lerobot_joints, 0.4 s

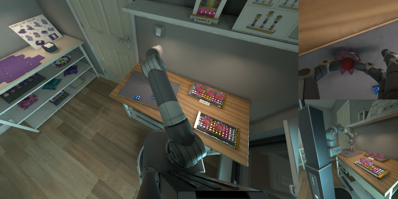R joints -26 64 -36 63 16 74 104, 759 102 66, 0 0 -100, -70 -71 0, 29, tips 0 -29 158, 30 95 176, 0 24 160, -30 94 176. Torso joints 769. Camera 9 157 824, 53 0 -85, 1 -100 0
{"j1.pos": -26.3, "j2.pos": 64.5, "j3.pos": -36.2, "j4.pos": 63.0, "j5.pos": 16.2, "j6.pos": 74.3, "j7.pos": 103.8, "grip.pos": 19, "thumb_x.pos": 0.0, "thumb_y.pos": -28.6, "thumb_z.pos": 158.1, "index_x.pos": 30.3, "index_y.pos": 95.4, "index_z.pos": 176.4, "middle_x.pos": 0.0, "middle_y.pos": 23.6, "middle_z.pos": 160.2, "ring_x.pos": -30.3, "ring_y.pos": 94.5, "ring_z.pos": 176.2, "t1.pos": 769.2}

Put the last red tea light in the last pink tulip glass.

{"j1.pos": -26.4, "j2.pos": 64.3, "j3.pos": -36.2, "j4.pos": 63.0, "j5.pos": 16.1, "j6.pos": 74.5, "j7.pos": 103.7, "grip.pos": 20, "thumb_x.pos": 0.0, "thumb_y.pos": -30.1, "thumb_z.pos": 158.1, "index_x.pos": 30.3, "index_y.pos": 95.0, "index_z.pos": 176.6, "middle_x.pos": 0.0, "middle_y.pos": 25.1, "middle_z.pos": 160.3, "ring_x.pos": -30.3, "ring_y.pos": 95.0, "ring_z.pos": 176.0, "t1.pos": 769.2}
